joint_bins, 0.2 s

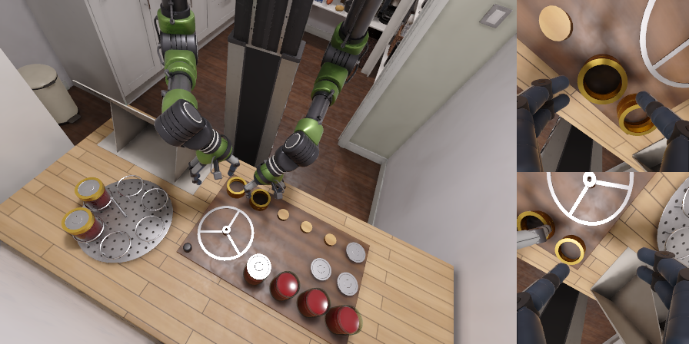R joints -26 -6 109 41 -104 94, 349 -12 190, 0 0 -100, 53 -85 0, 77, tips 0 -48 146, 12 47 146, -12 47 147. L joints -7 -29 109 36 -58 114, 294 137 82, 0 0 -100, 51 -86 0, 76, tips 0 47 145, 12 -46 146, -12 -46 146. Torso joints 807. Base. Camera 703 122 800, -56 -2 -83, -26 95 15

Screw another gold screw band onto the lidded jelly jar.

128 128 128 128 128 128 156 128 128 128 128 128 128 128 128 128 127 131 117 131 135 123 155 128 128 128 128 128 128 128 128 128 128 128 128 128
